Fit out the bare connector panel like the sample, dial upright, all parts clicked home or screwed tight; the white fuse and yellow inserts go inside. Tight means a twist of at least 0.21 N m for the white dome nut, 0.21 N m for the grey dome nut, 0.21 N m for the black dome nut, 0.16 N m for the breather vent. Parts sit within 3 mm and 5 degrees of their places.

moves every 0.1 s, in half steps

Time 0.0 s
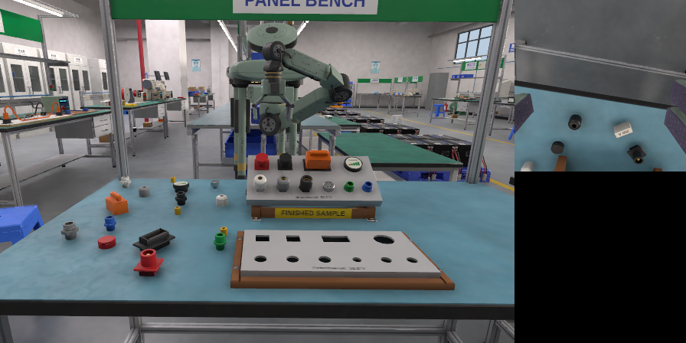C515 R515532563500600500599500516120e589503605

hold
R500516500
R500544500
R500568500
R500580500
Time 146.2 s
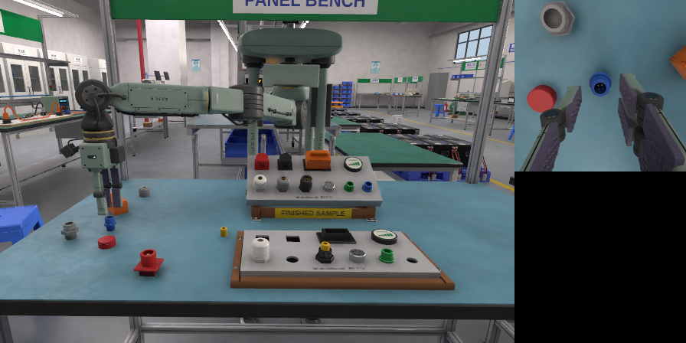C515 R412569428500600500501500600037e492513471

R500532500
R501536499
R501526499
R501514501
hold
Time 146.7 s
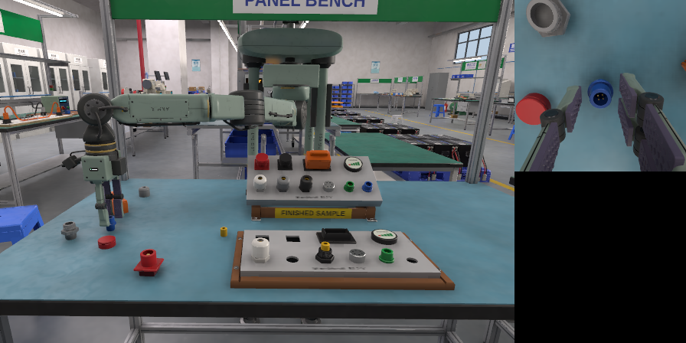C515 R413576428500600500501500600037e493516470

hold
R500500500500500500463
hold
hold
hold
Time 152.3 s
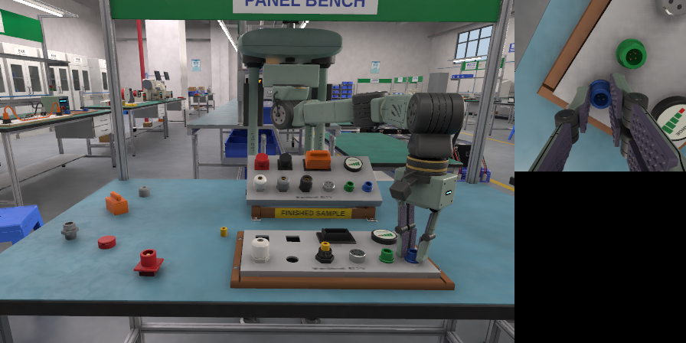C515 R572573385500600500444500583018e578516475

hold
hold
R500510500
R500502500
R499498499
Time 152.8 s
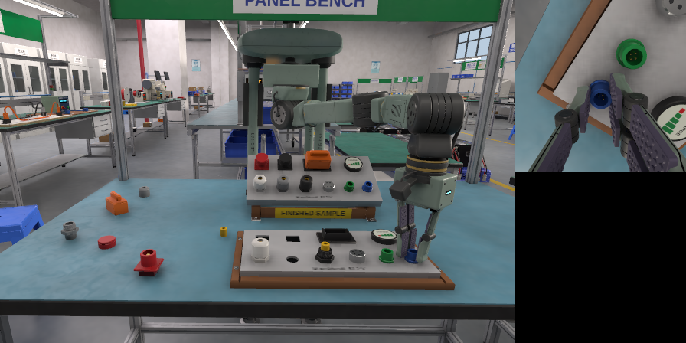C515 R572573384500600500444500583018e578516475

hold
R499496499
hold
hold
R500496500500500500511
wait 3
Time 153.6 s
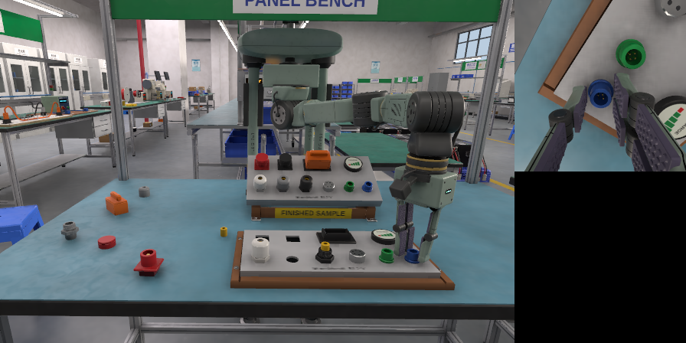C515 R572573384500600500444500583026e578516475

hold
hold
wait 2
R500486500
R500472500
R499468499
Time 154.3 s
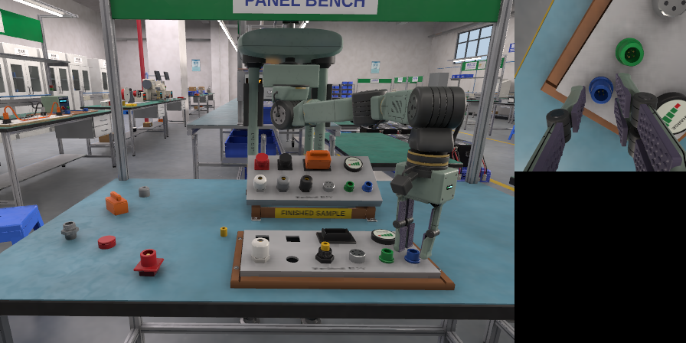C515 R572570384500600500444500583029e577515475

R497472500
R499484501
hold
hold
hold
B500501500
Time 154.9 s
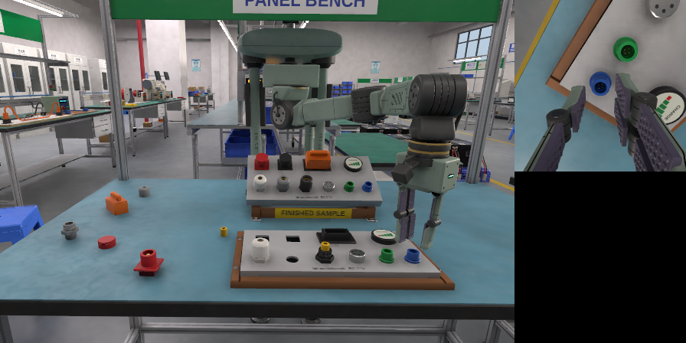C515 R572566385500600500444500583029e577513475

B500504500
B500509500
B500515500
B500520500
B500524500
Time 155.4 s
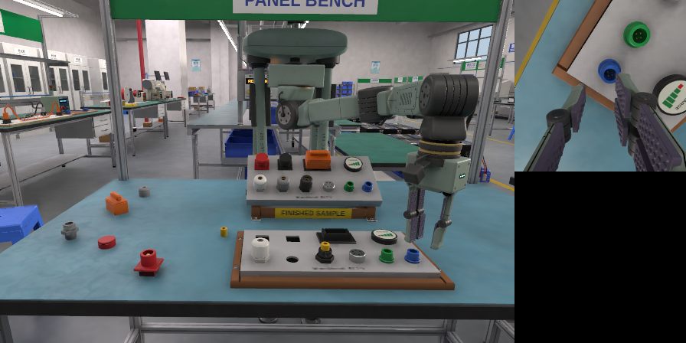C515 R577566384500600500444500583029e583513474

B500528500
B500532501
B500535501
B500537500
B500540500
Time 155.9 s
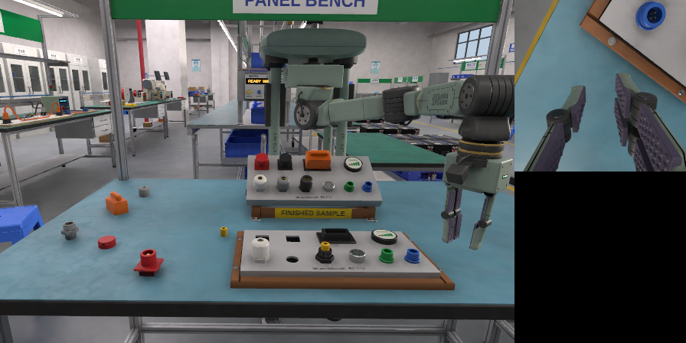C515 R596566384500600500444500583029e601513475

B500541500
B500543500
B501543500
B501543501
B500541501
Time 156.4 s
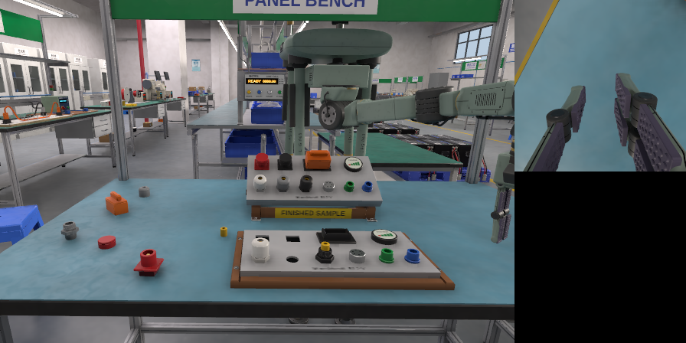C515 R619566384500600500444500583029e624513474

B500541500
B500539500
B500536500
B500533500
B500529500
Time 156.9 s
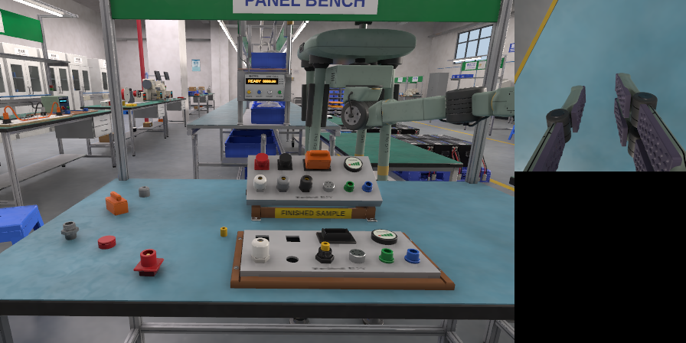C515 R640566384500600500444500583029e644513474

B500525501
B500521501
B500516500
B500511500
B500507500
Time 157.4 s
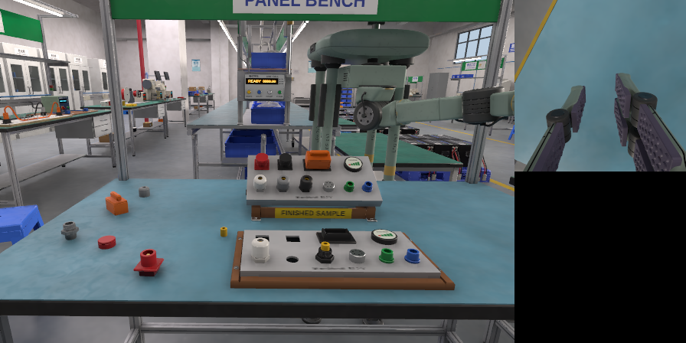C515 R651566384500600500444500583029e655513474

hold
hold
hold
R490482512500500500515
R479462528
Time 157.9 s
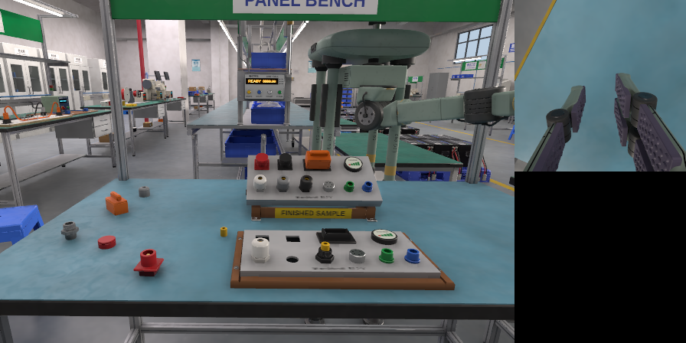C515 R650565385500600500444500583030e657512475

R463452551
R448454573
R445458587
R446460592
R448462593
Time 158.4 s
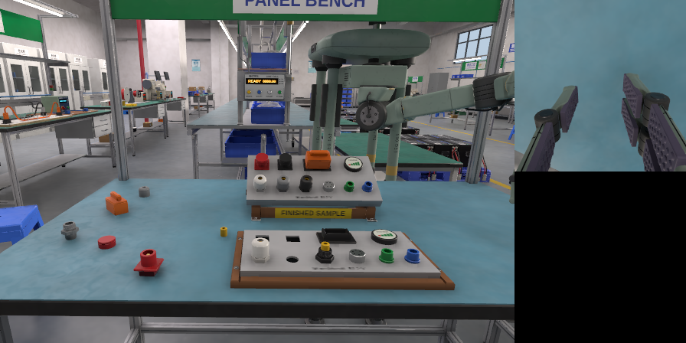C515 R637553404501600499444502583044e671503488

R449466595
R450468599
R452470598
R450470599
R450472599
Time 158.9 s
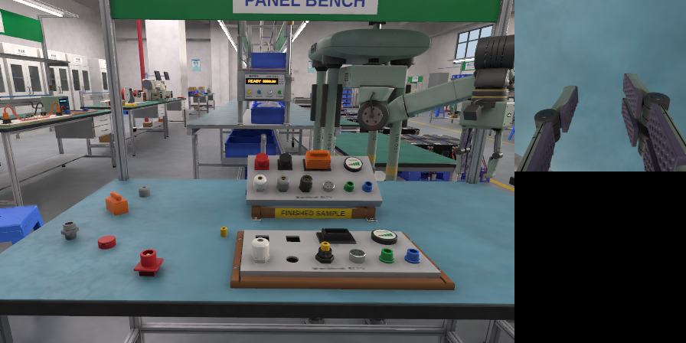C515 R624545430501600499444501583044e679495501

R450474599
R450478599
R447480596
R443482594
R440486594e502508496
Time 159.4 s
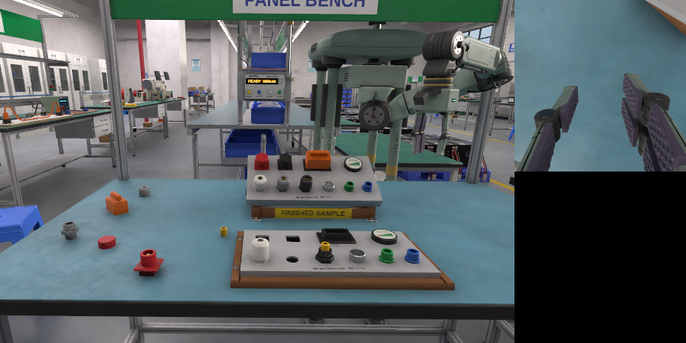C515 R609539457501600499444501583044e681489511

R438488591e498512486
R434492587
R427496585e474490469
R420500584e466498449
R417506575e453506432
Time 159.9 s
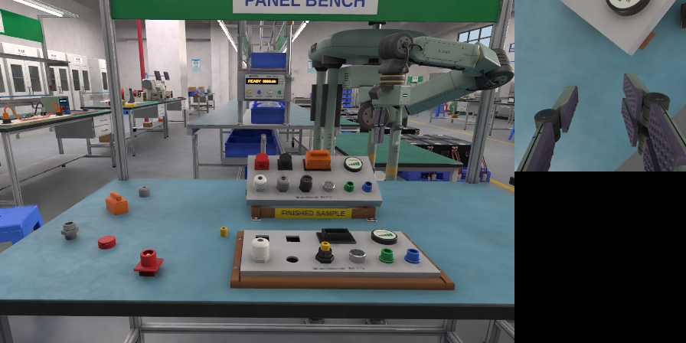C515 R590537480501600499444501583044e677488504

R411514569e437506422
R407522562e419512411
R406532552e407520406
R407544544e398520415
R413558535e399530425
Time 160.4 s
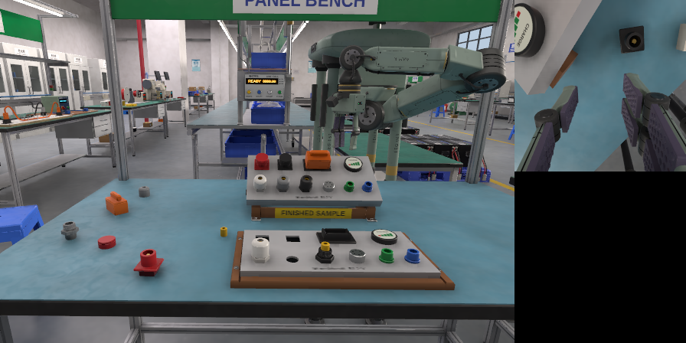C515 R566545496501600499444501583044e654491481

R424570527e409542435
R443580518e431540453
R461582512
R480566505
R492540500
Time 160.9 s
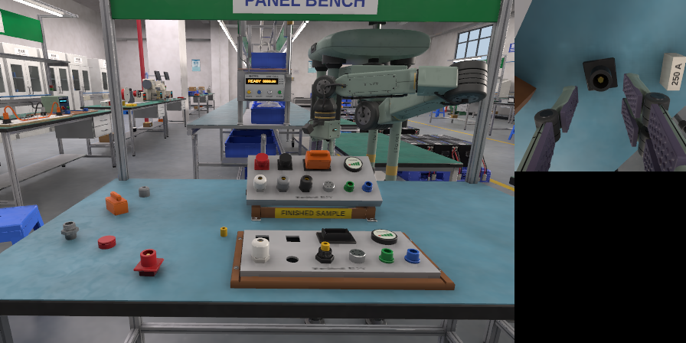C515 R553564500501600500444501583044e637499469

R497518500
hold
R500500500
hold
R500502500
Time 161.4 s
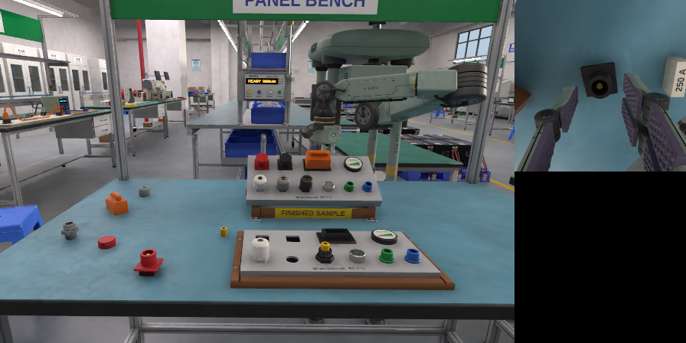C515 R552567500500600500444500583044e637500469

R500514500
R501526499
R500530497
R500530500
R500526500
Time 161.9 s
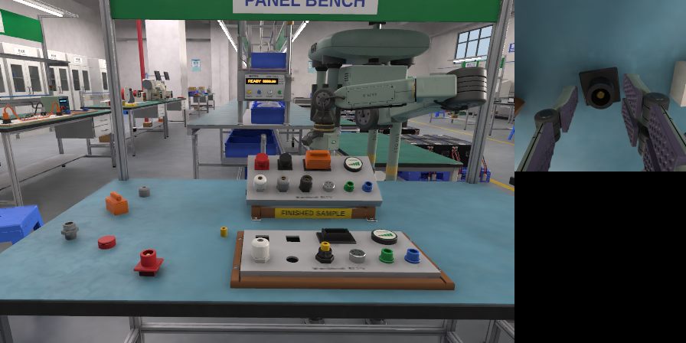C515 R552573500500600500444500583044e636502468

R500520500
hold
hold
R500500500
R500500500500500500460
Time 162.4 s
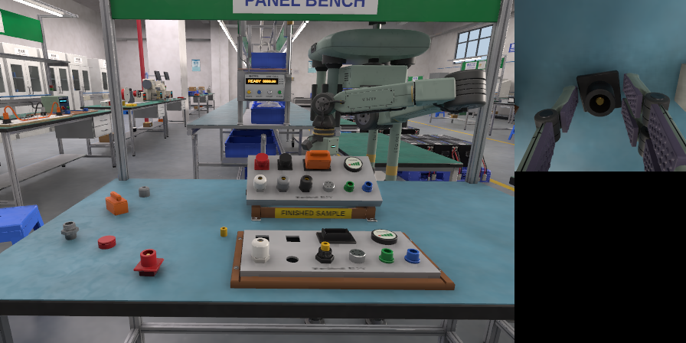C515 R552576500500600500444500583044e636503468

R500500500500500500460
R500500500500500500460
R500500500500500500460
hold
hold
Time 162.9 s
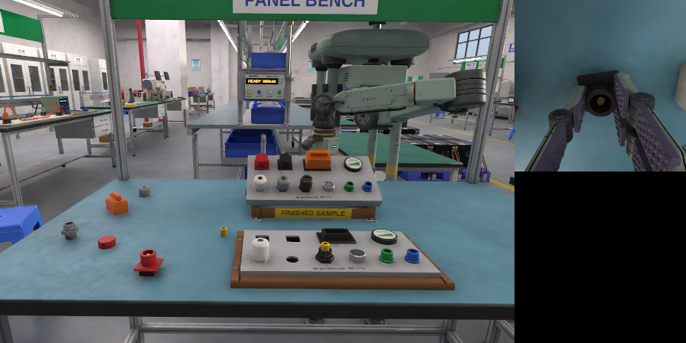C515 R552576500500600500444500583026e636503468

hold
hold
hold
hold
hold
hold
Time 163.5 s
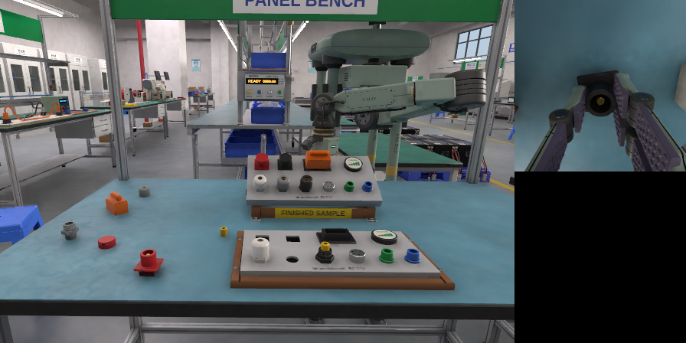C515 R552576500500600500444500583026e636503468

R499474499500502500500
R499442499500506500500
R492414497500510500500
R482402492500514500500
R471398486501516499500e476470503
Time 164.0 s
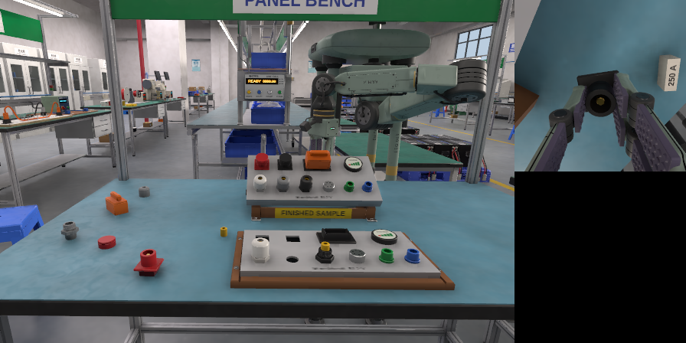C515 R550559499499600500450500586026e636497470

R461402482501516499500e462474500
R449406471500518500500
R440418463499518499500
R435430451499516499500
R434440438500516500500
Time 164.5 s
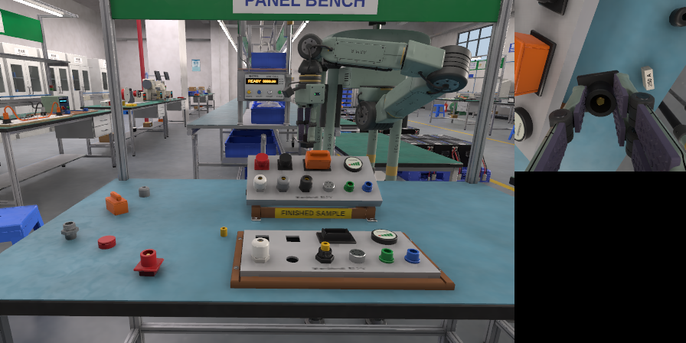C515 R536535490501600500464500593026e623490469

R440456425499516501500
R443468410499518501500
R456486401499516501500
R468500393499516501500
R481512392499516501500
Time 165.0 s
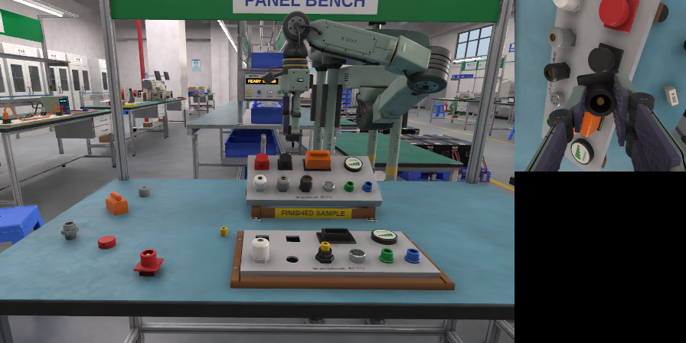C515 R523528466500600501479499598026e610492468

R488520393497516500500
R495528392496516501500
R498536392496518501500
R501544395499518501500
R499548397499516501500
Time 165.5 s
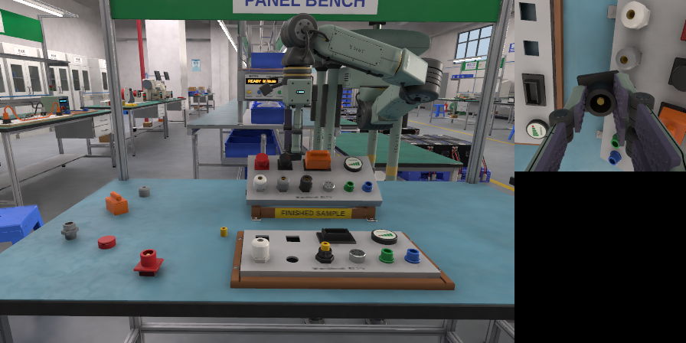C515 R522536437500600501495499600026e604499465

R497554404497516500500
R496562405497516500500
R491568412497516500500
R488576418497516500500
R486580436497516500500
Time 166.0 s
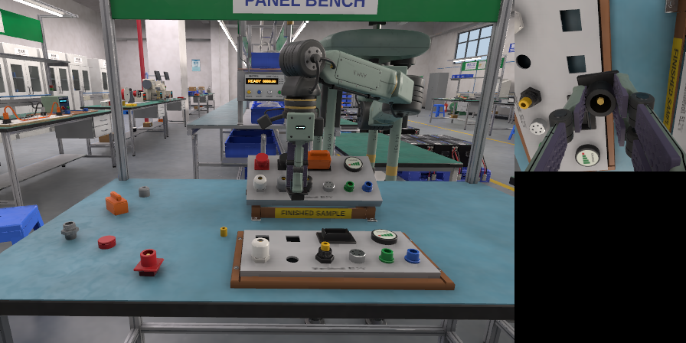C515 R521552413500600501509499600026e593508464

R487580451497514500500
R491560470496510501500
R496538487
R500518497
R500508500500500500500
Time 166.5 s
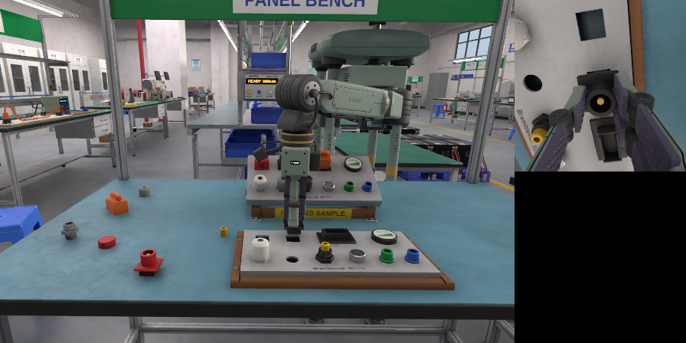C515 R519566406500600500517500599026e588515464

hold
hold
R500510500
R499520499
R499522499
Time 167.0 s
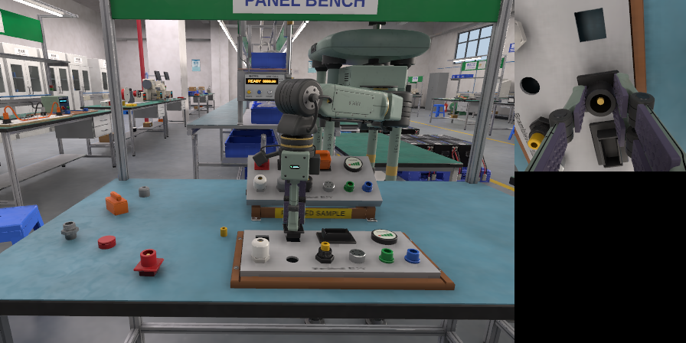C515 R519568406500600500517500599026e588516464

R500518500
R501518501
R500524500
R500524500
R500520500
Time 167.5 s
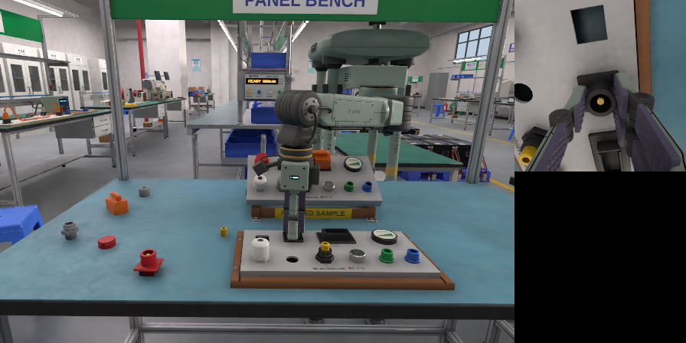C515 R519573406500600500517500599026e588518464

R500522500
hold
hold
R499510499
R500502500
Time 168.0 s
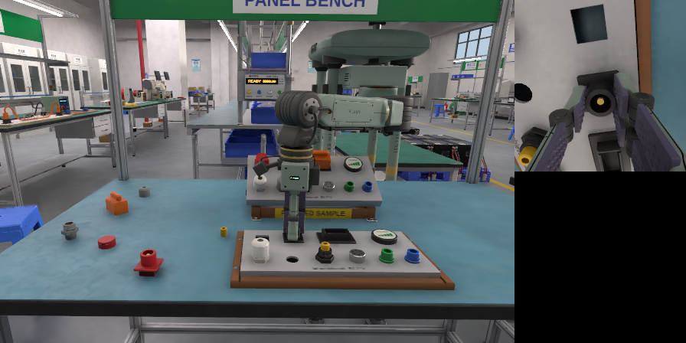C515 R519573406500600500517500599026e588519464

R500498500
hold
hold
R499498499500500500510
hold
R500498500
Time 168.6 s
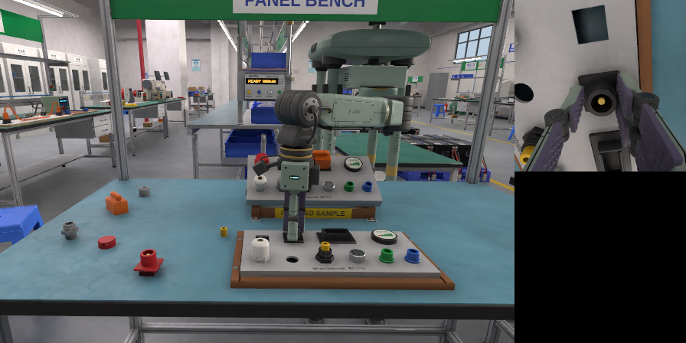C515 R519573406500600500517500599035e588518464

hold
hold
hold
R500476500
R498452504500502500513
R492436524500508497500
